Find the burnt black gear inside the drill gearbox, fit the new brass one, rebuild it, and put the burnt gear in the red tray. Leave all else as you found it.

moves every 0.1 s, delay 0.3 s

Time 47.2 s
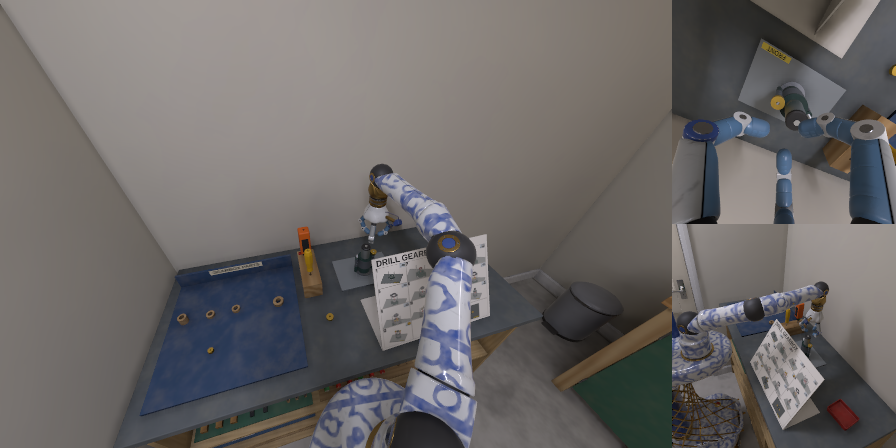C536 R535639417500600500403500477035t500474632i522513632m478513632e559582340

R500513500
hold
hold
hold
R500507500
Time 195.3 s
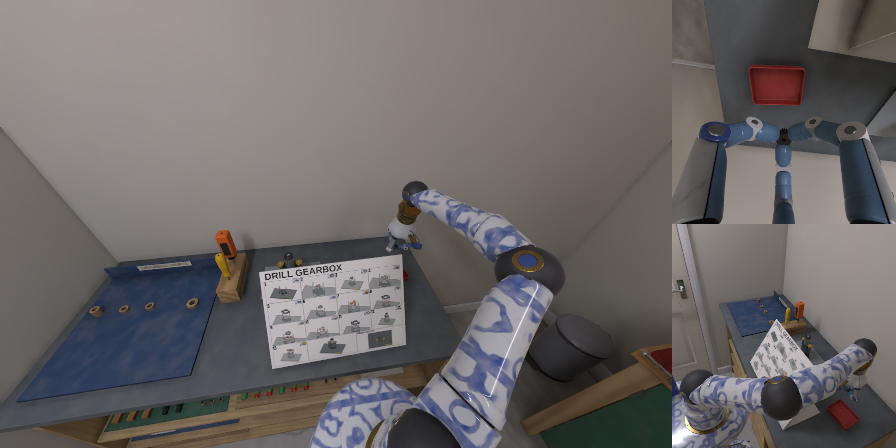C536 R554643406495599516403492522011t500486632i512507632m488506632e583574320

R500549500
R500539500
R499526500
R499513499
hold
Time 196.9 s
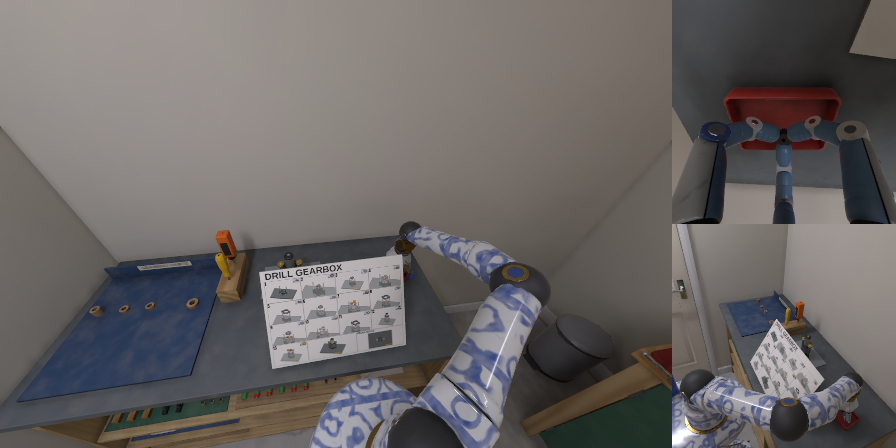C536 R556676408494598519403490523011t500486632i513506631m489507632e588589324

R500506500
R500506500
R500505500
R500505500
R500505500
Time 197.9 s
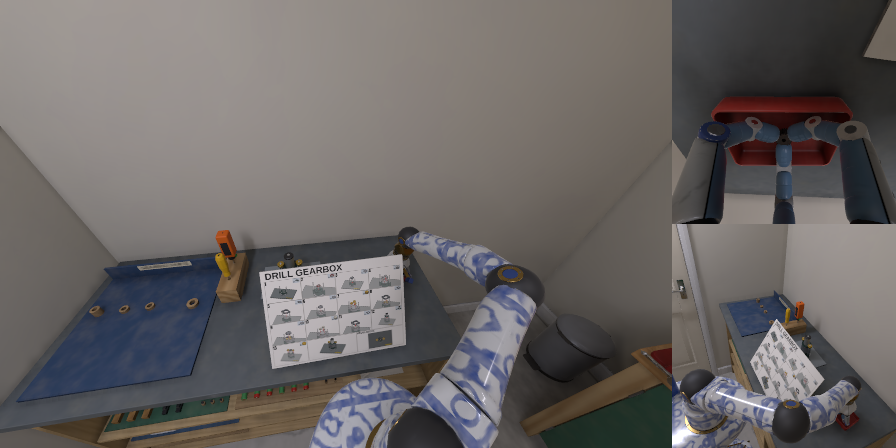C536 R556682408494598519403490523011t500486631i513506631m489507632e588592325

hold
Rt500501499i498499499m501499499
Rt500501500i499500500m501500500
Rt500499500i501501500m499500500
Rt500498500i502501500m498501500
Rt500497500
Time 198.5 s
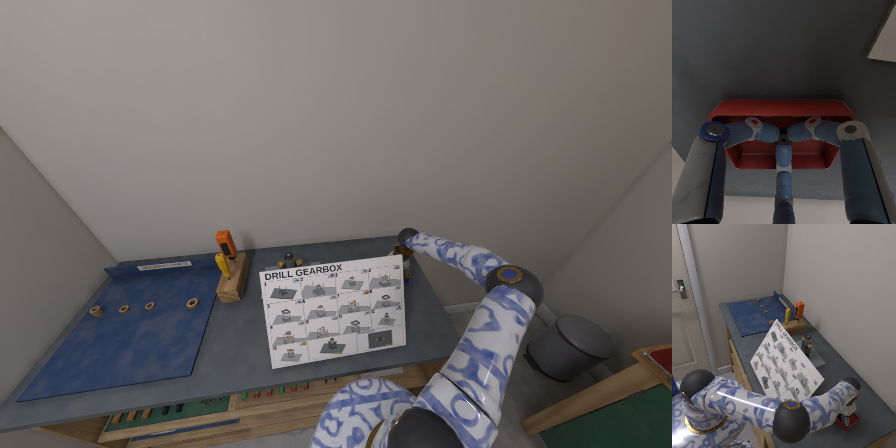C536 R556682408494598519403490523012t500486631i513506632m488507632e588593325

Ri502501500m498501500
Rm498501500
Ri501501500m498501500
R500496500t500499501i501501501
R500489500500501501500
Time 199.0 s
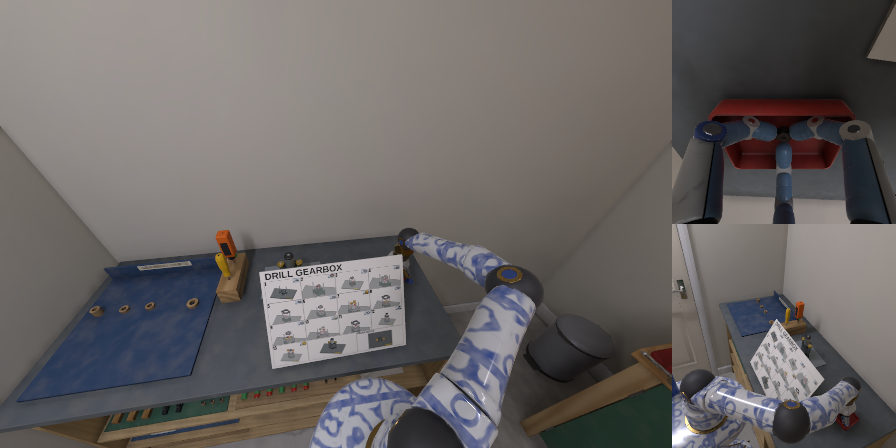C536 R556682408494598519403490523018t500482632i515508632m486508632e588593325

R500483499i500501501
R500479497i500501500
R500471496t500495500i505503500m495503501
R499462494t500489500i509506500m490506501
R499455492t500487501i512507501m488507501
R499453491
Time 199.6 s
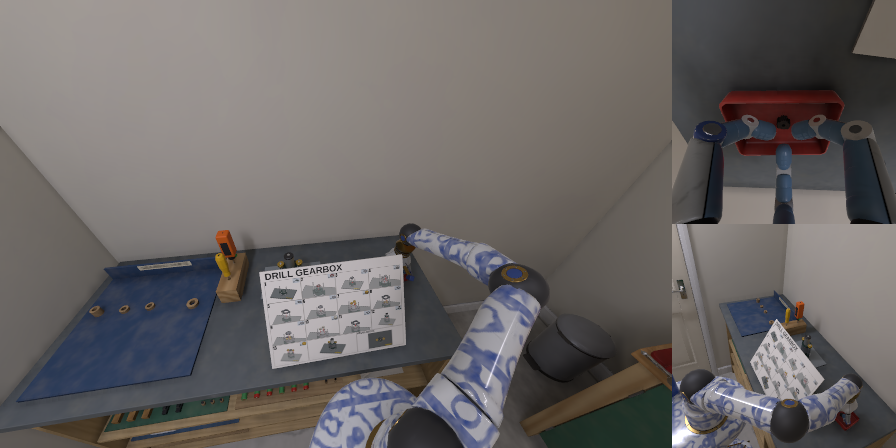C536 R556676408494598520404489524020t500482633i516509633m485509632e589590324

R498459492t500495501m495503501
R499469494
R499482497
hold
R500498500
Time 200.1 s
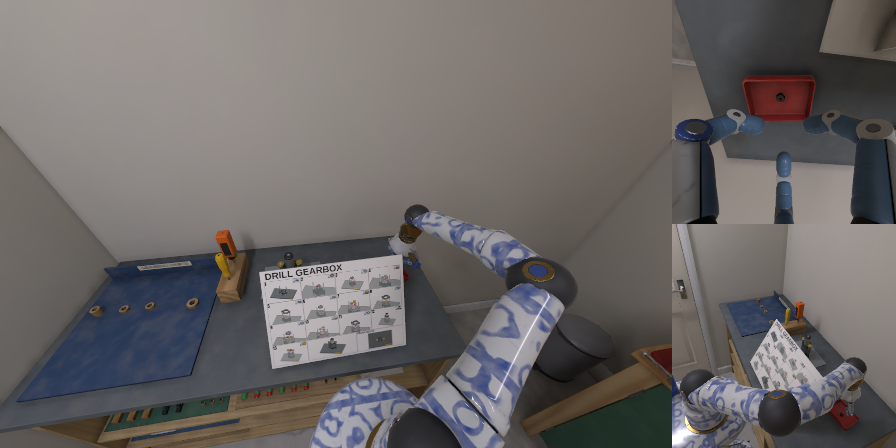C536 R555655404494598520404489524048t500468634i528516633m472516633e588578317

hold
hold
hold
hold
hold
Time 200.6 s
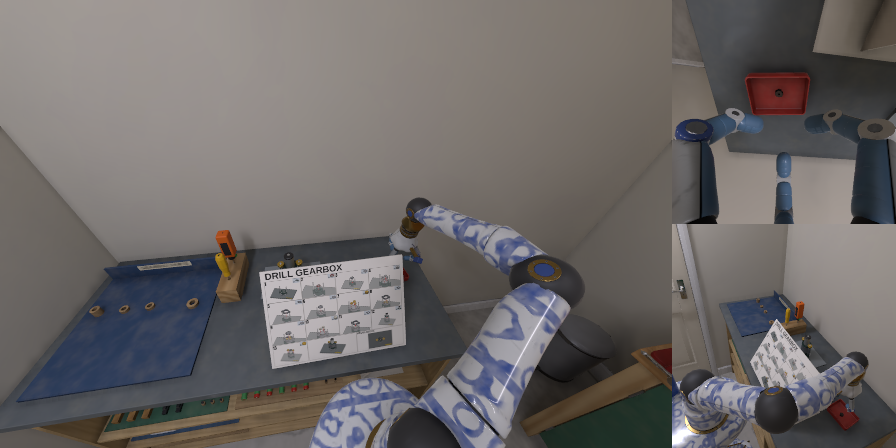C536 R555650403493598519404489524049t500467634i528516634m472516634e588576316

hold
hold
hold
hold
hold
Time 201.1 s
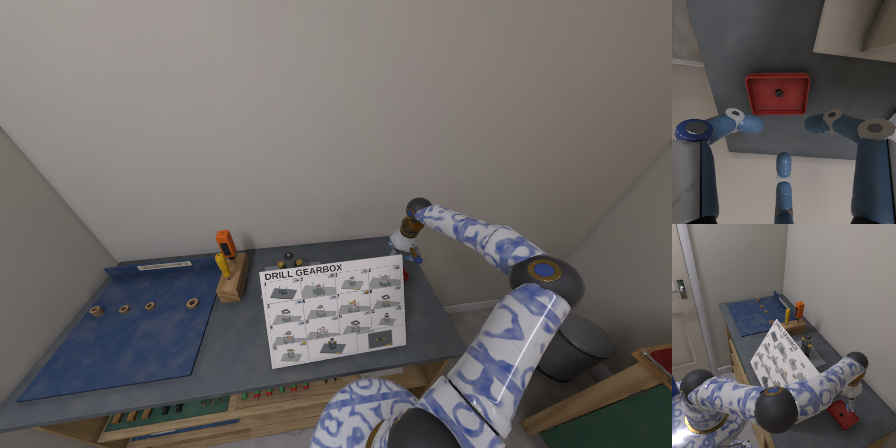C536 R555650403493598519404489524049t500467634i528516634m472516634e588576316

done
